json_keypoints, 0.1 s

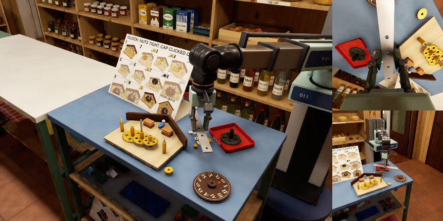R 682 -273 130, 0 1 -100, 69 -72 0, 28. Base. Camera 1303 66 621, -67 -52 -53, -61 79 0
{"arm": {"points": [681.4, -273.6, 250.0, 665.1, -255.7, 130.1, 698.0, -290.2, 129.9]}, "base": [0.0, 0.0, 0.000]}

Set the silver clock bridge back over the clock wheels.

{"arm": {"points": [709.0, -335.6, 263.0, 692.9, -324.5, 143.1, 723.6, -346.7, 142.9]}}
